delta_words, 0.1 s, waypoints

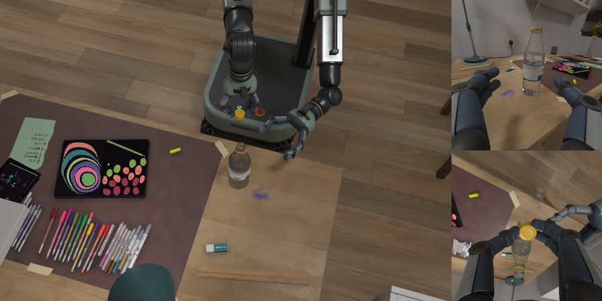R 46 1090 740, 1 99 -11, 97 2 23, 20, tips 0 -19 144, 12 15 146, -12 19 147. L 156 1177 690, -73 0 -68, -68 0 73, 90, tips 0 54 146, 12 -52 147, -12 -53 147. Camera 1293, 1 87 49, 100 -1 0

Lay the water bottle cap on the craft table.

R right 1 down 36 near 4 tipaway 0 close 14t500532483i500475488m500468484 L right 31 up 4 away 12 tipnear 1 open 1t500500500i500499500m500500500
